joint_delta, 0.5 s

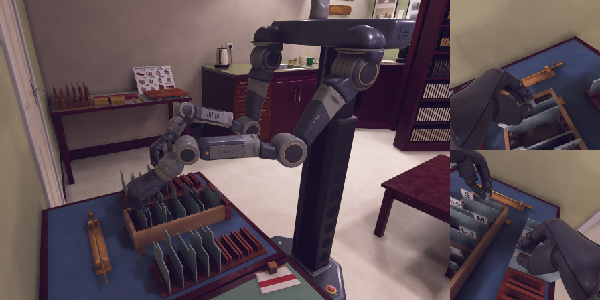R joints 6 18 1 89 21 -68 -1, 559 -167 120, 5 34 -94, 100 -1 5, 0, tips 16 40 124, 24 53 126, 7 53 125, -10 40 59, -21 40 53. L joints -11 46 -11 45 11 -45 24, 694 -4 107, 7 -33 -94, -100 -1 -7, 0, tips 15 -41 124, 24 -54 125, 6 -53 125, -10 -43 56, -22 -42 51. Torso joints 631. Base. Camera 844 758 600, -47 -79 -39, -86 50 1

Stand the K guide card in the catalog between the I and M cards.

R520517474524499464522500t502515494i498492497m499494497r499502498l500501499 L499499501479502523496501t502486495i499506498m500508496r500500500l501501500 T501 B500500500
